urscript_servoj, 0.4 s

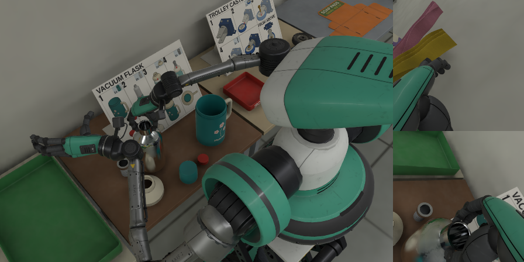R joints 83 9 -90 79 -117 55 -146, 510 146 220, -1 0 -100, 73 68 0, 41, tips 15 18 124, 24 73 125, 6 74 125, -10 40 62, -21 40 56. L joints 9 48 -12 123 -35 -71 153, 541 381 401, 100 1 -2, 0 -99 -14, 96, tips 15 36 106, 21 -130 107, 4 -130 108, -13 -131 105, -30 -123 86. Torso joints 354. Base. Camera -174 486 1130, 48 -40 -78, -65 -76 -2
servoj([1.4569, 0.1496, -1.5706, 1.3813, -2.0503, 0.9652, -2.5420]) # right
rq_move(147) # right
set_thumb([0.015, 0.018, 0.124]) # right
set_index([0.024, 0.073, 0.125]) # right
set_middle([0.006, 0.074, 0.125]) # right
set_ring([-0.010, 0.040, 0.062]) # right
set_little([-0.021, 0.040, 0.056]) # right
servoj([0.1493, 0.8354, -0.2062, 2.1554, -0.6095, -1.2339, 2.6721]) # left
rq_move(0) # left
set_thumb([0.015, 0.036, 0.106]) # left
set_index([0.021, -0.130, 0.107]) # left
set_middle([0.004, -0.130, 0.108]) # left
set_ring([-0.013, -0.131, 0.105]) # left
set_little([-0.030, -0.123, 0.086]) # left
set_torso([0.354])
set_base([0.000, 0.000, 0.0000])

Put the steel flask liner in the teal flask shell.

servoj([1.4642, 0.1503, -1.5658, 1.3842, -2.0433, 0.9726, -2.5442]) # right
rq_move(185) # right
set_thumb([0.016, 0.040, 0.119]) # right
set_index([0.023, 0.062, 0.123]) # right
set_middle([0.006, 0.062, 0.122]) # right
set_ring([-0.010, 0.041, 0.057]) # right
set_little([-0.021, 0.040, 0.053]) # right
servoj([0.1484, 0.8358, -0.2056, 2.1565, -0.6097, -1.2343, 2.6722]) # left
set_ring([-0.013, -0.130, 0.104]) # left
set_little([-0.031, -0.126, 0.083]) # left
set_base([0.000, 0.000, -0.0002])
